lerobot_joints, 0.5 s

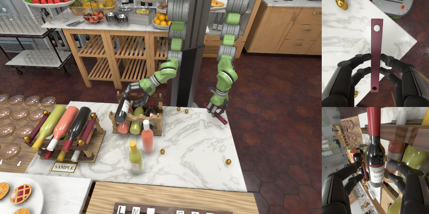R joints 32 -30 54 91 101 102 35, 322 -569 195, -8 -82 -57, 27 54 -80, 62, tips 18 -39 147, 18 39 147, -18 40 147, -18 -39 146. L joints -38 22 32 50 132 129 88, 505 -123 91, 3 0 -100, -12 99 0, 15, tips 18 16 144, 18 -15 144, -18 -15 144, -18 16 144. Torso joints 741. Base. Camera 979 -653 809, -64 25 -73, 36 93 0
{"right_j1.pos": 32.4, "right_j2.pos": -29.8, "right_j3.pos": 53.6, "right_j4.pos": 91.4, "right_j5.pos": 100.7, "right_j6.pos": 102.3, "right_j7.pos": 34.7, "right_grip.pos": 49, "right_thumb_x.pos": 18.2, "right_thumb_y.pos": -39.1, "right_thumb_z.pos": 146.7, "right_index_x.pos": 18.4, "right_index_y.pos": 39.1, "right_index_z.pos": 146.7, "right_middle_x.pos": -18.4, "right_middle_y.pos": 39.5, "right_middle_z.pos": 146.9, "right_ring_x.pos": -18.4, "right_ring_y.pos": -39.2, "right_ring_z.pos": 146.3, "left_j1.pos": -37.6, "left_j2.pos": 21.9, "left_j3.pos": 32.2, "left_j4.pos": 50.2, "left_j5.pos": 132.3, "left_j6.pos": 129.2, "left_j7.pos": 87.8, "left_grip.pos": 12, "left_thumb_x.pos": 18.4, "left_thumb_y.pos": 16.0, "left_thumb_z.pos": 143.7, "left_index_x.pos": 18.4, "left_index_y.pos": -14.9, "left_index_z.pos": 143.9, "left_middle_x.pos": -18.4, "left_middle_y.pos": -15.2, "left_middle_z.pos": 144.0, "left_ring_x.pos": -18.4, "left_ring_y.pos": 15.7, "left_ring_z.pos": 143.8, "t1.pos": 741.2, "forward.pos": 0.0, "left.pos": 0.0, "turn_left.pos": 0.0}

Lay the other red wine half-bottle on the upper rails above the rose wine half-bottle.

{"right_j1.pos": 32.3, "right_j2.pos": -30.0, "right_j3.pos": 53.7, "right_j4.pos": 91.6, "right_j5.pos": 100.6, "right_j6.pos": 102.4, "right_j7.pos": 34.7, "right_grip.pos": 49, "right_thumb_x.pos": 18.2, "right_thumb_y.pos": -39.0, "right_thumb_z.pos": 146.7, "right_index_x.pos": 18.4, "right_index_y.pos": 39.0, "right_index_z.pos": 146.7, "right_middle_x.pos": -18.4, "right_middle_y.pos": 39.9, "right_middle_z.pos": 146.9, "right_ring_x.pos": -18.4, "right_ring_y.pos": -39.5, "right_ring_z.pos": 146.3, "left_j1.pos": -41.9, "left_j2.pos": 45.1, "left_j3.pos": 9.4, "left_j4.pos": 33.3, "left_j5.pos": 145.4, "left_j6.pos": 108.7, "left_j7.pos": 102.5, "left_grip.pos": 0, "left_thumb_x.pos": 18.4, "left_thumb_y.pos": -13.6, "left_thumb_z.pos": 126.0, "left_index_x.pos": 18.4, "left_index_y.pos": 27.8, "left_index_z.pos": 113.9, "left_middle_x.pos": -18.4, "left_middle_y.pos": 28.0, "left_middle_z.pos": 113.5, "left_ring_x.pos": -18.4, "left_ring_y.pos": -27.8, "left_ring_z.pos": 113.6, "t1.pos": 741.2, "forward.pos": 0.0, "left.pos": 0.0, "turn_left.pos": 0.0}
